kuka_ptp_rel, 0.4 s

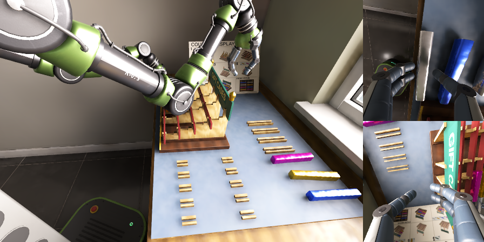R joints 30 41 99 -25 -105 -155, 561 -555 263, 0 0 -100, -35 94 0, 28, tips 0 -23 146, 12 22 147, -12 22 146. L joints -27 46 50 25 -64 138, 687 -131 41, 0 0 -100, 45 -89 0, 36, tips 0 27 146, 12 -26 147, -12 -26 147. Torso joints 604. Base. Camera -108 -528 523, 73 24 -64, 31 -95 1

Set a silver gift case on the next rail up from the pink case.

R: GRIP(27.7)
L: GRIP(23.6)
L: SET_thumb({thumb_x 0.0, thumb_y -7.2, thumb_z 0.0})
L: SET_index({index_x 0.0, index_y 5.3, index_z -0.1})
L: SET_middle({middle_x 0.0, middle_y 5.3, middle_z -0.1})
